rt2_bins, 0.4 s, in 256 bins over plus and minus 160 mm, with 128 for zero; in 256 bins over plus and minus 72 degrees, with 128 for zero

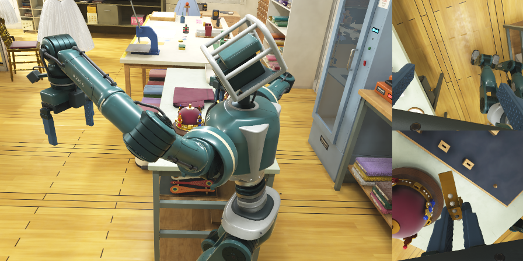R 316 -466 218, 1 4 -100, -98 21 0, 13. L 328 433 458, 0 0 -100, 0 -100 0, 110. Base. Camera -283 924 870, 40 -78 -48, -87 -48 5

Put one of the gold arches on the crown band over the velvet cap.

0 197 163 135 126 129 179 255 128 128 128 128 128 128 0 128 128 128
